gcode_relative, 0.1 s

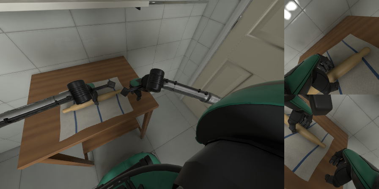R 420 -192 52, -1 0 -100, 100 0 -1, 36, tips 15 22 124, 21 72 125, 4 73 125, -12 73 122, -28 75 109. L 508 2 25, 4 0 -100, -100 3 -4, 46, tips 16 -16 124, 21 -77 125, 4 -77 125, -13 -77 122, -27 -77 110. Base. Camera 139 -40 476, 50 -35 -79, -48 -87 8

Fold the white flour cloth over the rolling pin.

T1 G91 G1 X0.0 Y0.0 Z0.0 A0.0 B0.0 C0.0 S35.8
T2 G91 G1 X0.0 Y0.0 Z0.0 A0.0 B0.0 C0.0 S48.2
